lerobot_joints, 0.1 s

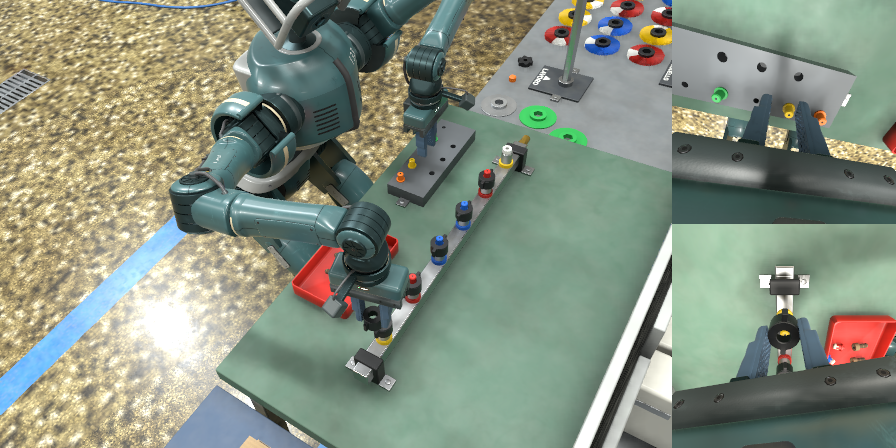R joints 133 56 -124 72 -70 100 -92, 485 -441 155, 0 0 -100, -97 -22 0, 31. L joints 130 17 -107 113 -55 74 -94, 329 18 91, 0 1 -100, 2 -100 -1, 28. Torso joints 248. Base. Camera 820 -873 986, -44 50 -74, 82 56 -11
{"right_j1.pos": 133.3, "right_j2.pos": 56.2, "right_j3.pos": -124.1, "right_j4.pos": 72.1, "right_j5.pos": -69.6, "right_j6.pos": 100.3, "right_j7.pos": -92.2, "right_grip.pos": 29, "left_j1.pos": 130.2, "left_j2.pos": 17.4, "left_j3.pos": -107.5, "left_j4.pos": 113.3, "left_j5.pos": -55.4, "left_j6.pos": 74.1, "left_j7.pos": -94.2, "left_grip.pos": 26, "t1.pos": 248.1, "forward.pos": 0.0, "left.pos": 0.0, "turn_left.pos": 0.0}

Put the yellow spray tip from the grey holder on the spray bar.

{"right_j1.pos": 133.3, "right_j2.pos": 56.2, "right_j3.pos": -124.1, "right_j4.pos": 72.1, "right_j5.pos": -69.6, "right_j6.pos": 100.3, "right_j7.pos": -92.2, "right_grip.pos": 0, "left_j1.pos": 130.8, "left_j2.pos": 15.5, "left_j3.pos": -106.6, "left_j4.pos": 116.3, "left_j5.pos": -54.9, "left_j6.pos": 71.7, "left_j7.pos": -90.0, "left_grip.pos": 26, "t1.pos": 247.4, "forward.pos": 0.0, "left.pos": 0.0, "turn_left.pos": 0.0}
